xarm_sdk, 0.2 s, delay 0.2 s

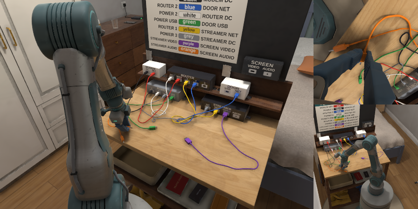R 436 188 29, 29 2 -96, 92 27 28, 11. Base. Camera -169 -275 645, 74 37 -56, 41 -91 -5
arm.set_servo_cartesian([435.8, 188.4, 29.1, 163.7, 3.3, 105.4])
arm.set_gripper_position(101)
base.move(0.0, 0.0, 0.0)

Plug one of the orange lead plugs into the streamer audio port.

arm.set_servo_cartesian([440.5, 149.1, 32.3, 163.6, 3.3, 95.2])
arm.set_gripper_position(70)
base.move(0.1, -0.1, 0.0)
